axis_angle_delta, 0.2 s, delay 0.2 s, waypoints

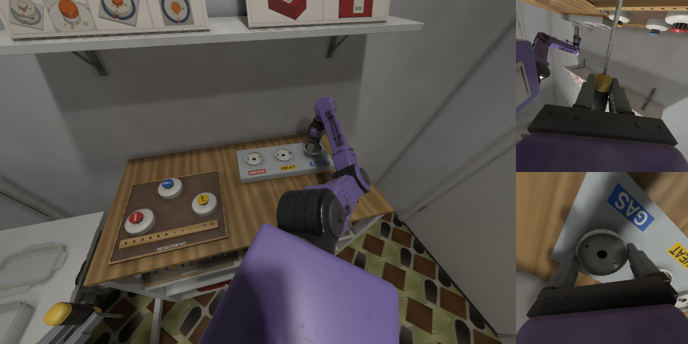R 146 -780 80, 0 0 -100, 12 99 0, 86. L 396 81 194, 0 -100 -6, 100 0 0, 28. Base. Head -62 49. Camera 86 -69 647, 30 -58 -76, -89 -46 0

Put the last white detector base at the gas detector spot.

right position: 0.1 0.0 -1.6; rotation: -0.36 0.63 0.69 0.1; gripper: 7.6
left position: 0.0 0.0 0.0; rotation: 0.74 0.13 -0.66 0.6; gripper: 0.0
base: 0.0 0.0 0.0
